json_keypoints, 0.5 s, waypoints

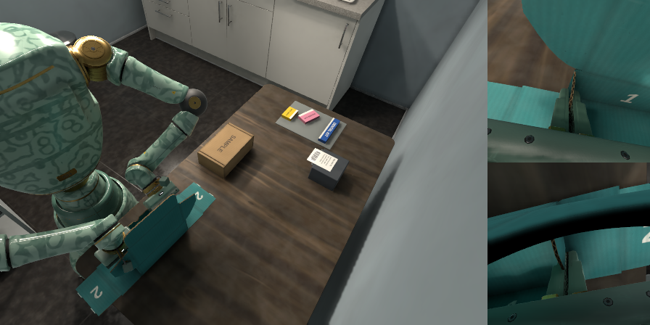R 453 1 27, -5 -1 -100, 16 -99 1, 2. L 464 205 49, 81 13 -57, 15 -99 0, 3. Base. Camera 919 33 945, -43 44 -79, 68 73 4
{"right": {"points": [459.8, 2.9, 146.5, 451.6, 12.2, 26.6, 455.3, -9.8, 26.8]}, "left": {"points": [366.7, 190.1, 117.1, 466.1, 193.9, 49.1, 462.6, 216.6, 49.0]}, "base": [0.0, 0.0, 0.000]}

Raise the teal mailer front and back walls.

{"right": {"points": [458.4, 2.5, 136.9, 450.5, 9.1, 16.9, 453.8, -10.7, 17.3]}, "left": {"points": [374.3, 194.4, 107.3, 465.8, 198.2, 29.2, 462.7, 217.9, 29.0]}, "base": [0.1, -0.1, -0.001]}
